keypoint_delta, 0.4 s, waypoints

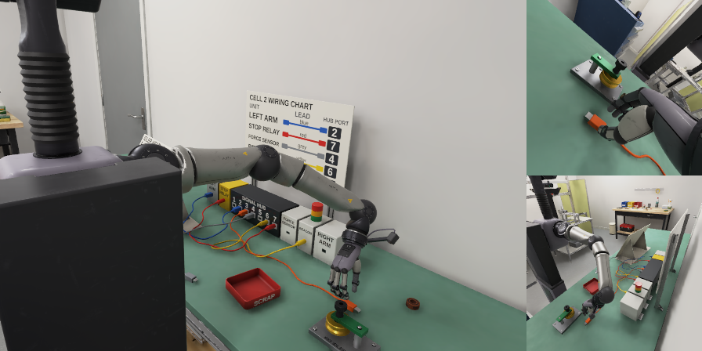R 237 538 729, 15 97 -17, -75 0 -66, 26, tips 12 20 104, 18 59 105, 3 59 105, -11 59 102. Base. Camera 585, 1 32 95, 100 -4 0

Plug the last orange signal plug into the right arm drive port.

R503533497504501503497501497t500500501i499500500m500501500r500500500 B500500500
